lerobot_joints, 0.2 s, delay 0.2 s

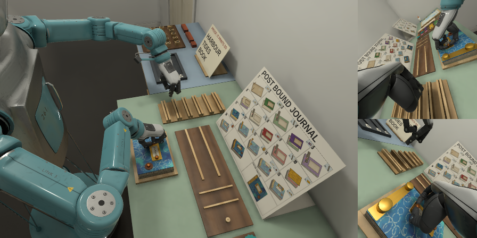R joints 77 41 -89 123 32 -78 77, 472 -111 43, 0 0 -100, 99 17 0, 2, tips 18 34 106, 18 58 108, 6 45 64. L joints 81 29 -70 84 80 -63 -13, 580 73 114, 0 0 -100, -47 88 0, 0, tips 21 -44 80, 18 -48 125, 6 -44 75. Torso joints 258. Base. Camera 425 -648 781, 17 65 -74, 97 -25 1
{"right_j1.pos": 77.0, "right_j2.pos": 40.5, "right_j3.pos": -89.2, "right_j4.pos": 122.6, "right_j5.pos": 32.2, "right_j6.pos": -77.8, "right_j7.pos": 77.2, "right_grip.pos": 2, "right_thumb_x.pos": 17.8, "right_thumb_y.pos": 34.0, "right_thumb_z.pos": 106.0, "right_index_x.pos": 18.4, "right_index_y.pos": 57.6, "right_index_z.pos": 107.5, "right_middle_x.pos": 6.4, "right_middle_y.pos": 44.6, "right_middle_z.pos": 64.3, "left_j1.pos": 80.8, "left_j2.pos": 29.4, "left_j3.pos": -69.5, "left_j4.pos": 83.6, "left_j5.pos": 80.1, "left_j6.pos": -62.6, "left_j7.pos": -13.2, "left_grip.pos": 0, "left_thumb_x.pos": 21.4, "left_thumb_y.pos": -44.0, "left_thumb_z.pos": 80.2, "left_index_x.pos": 17.5, "left_index_y.pos": -47.8, "left_index_z.pos": 124.6, "left_middle_x.pos": 5.8, "left_middle_y.pos": -43.8, "left_middle_z.pos": 74.8, "t1.pos": 258.1, "forward.pos": 0.0, "left.pos": 0.0, "turn_left.pos": 0.0}

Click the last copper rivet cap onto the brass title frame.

{"right_j1.pos": 77.0, "right_j2.pos": 40.5, "right_j3.pos": -89.2, "right_j4.pos": 122.6, "right_j5.pos": 32.2, "right_j6.pos": -77.8, "right_j7.pos": 77.2, "right_grip.pos": 9, "right_thumb_x.pos": 17.8, "right_thumb_y.pos": 28.9, "right_thumb_z.pos": 105.5, "right_index_x.pos": 18.4, "right_index_y.pos": 61.3, "right_index_z.pos": 107.6, "right_middle_x.pos": 6.4, "right_middle_y.pos": 44.6, "right_middle_z.pos": 65.5, "left_j1.pos": 80.8, "left_j2.pos": 29.4, "left_j3.pos": -69.5, "left_j4.pos": 83.6, "left_j5.pos": 80.1, "left_j6.pos": -62.6, "left_j7.pos": -13.2, "left_grip.pos": 0, "left_thumb_x.pos": 21.4, "left_thumb_y.pos": -44.1, "left_thumb_z.pos": 80.1, "left_index_x.pos": 17.5, "left_index_y.pos": -47.9, "left_index_z.pos": 124.8, "left_middle_x.pos": 5.8, "left_middle_y.pos": -43.8, "left_middle_z.pos": 74.7, "t1.pos": 258.1, "forward.pos": 0.1, "left.pos": -0.2, "turn_left.pos": 0.0}
